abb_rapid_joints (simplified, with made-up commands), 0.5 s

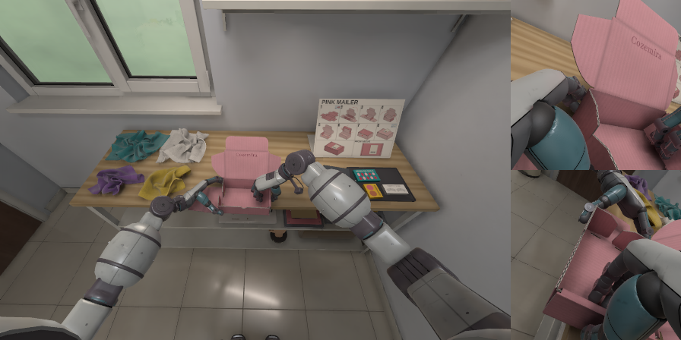R joints 40 28 -41 98 62 -74 -45, 585 -38 796, -1 -4 -100, 11 99 -4, 31, tips 21 32 153, 30 83 155, 6 83 154. L joints 11 29 -12 95 88 -41 3, 591 151 792, -2 -88 -47, -100 3 -1, 119, tips 21 19 147, 30 -141 145, 6 -139 149. Torso joints 540. Base. Head 1 50. Camera 142 1 1514, 64 1 -77, 2 -100 0
T_ROB_R: MoveAbsJ [39.7,27.9,-40.9,97.6,62.5,-74.3,-44.7], v10, fine, tool0;
T_ROB_R: g_MoveTo 31.1;
T_ROB_R: Set_thumb [21.2,31.7,153.2];
T_ROB_R: Set_index [29.7,83.1,154.6];
T_ROB_R: Set_middle [5.8,83.2,154.0];
T_ROB_L: MoveAbsJ [11.2,29.4,-11.7,95.4,88.1,-41.4,3.5], v10, fine, tool0;
T_ROB_L: g_MoveTo 119.0;
T_ROB_L: Set_thumb [21.4,19.2,147.2];
T_ROB_L: Set_index [29.7,-141.5,144.9];
T_ROB_L: Set_middle [6.0,-138.5,148.6];
Set_torso [540.3];
Set_base [0.0,0.0,0.0];
Set_head [1.1,50.0];

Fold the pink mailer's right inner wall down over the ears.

T_ROB_R: MoveAbsJ [39.1,28.4,-40.4,97.9,63.3,-73.8,-45.4], v10, fine, tool0;
T_ROB_R: g_MoveTo 24.4;
T_ROB_R: Set_thumb [21.7,39.3,151.9];
T_ROB_R: Set_index [29.7,77.1,153.8];
T_ROB_R: Set_middle [5.8,82.4,154.2];
T_ROB_L: MoveAbsJ [11.2,29.5,-11.7,95.4,88.1,-41.5,3.6], v10, fine, tool0;
T_ROB_L: Set_thumb [21.7,23.1,146.1];
T_ROB_L: Set_index [29.7,-142.0,145.4];
T_ROB_L: Set_middle [6.0,-139.6,148.5];
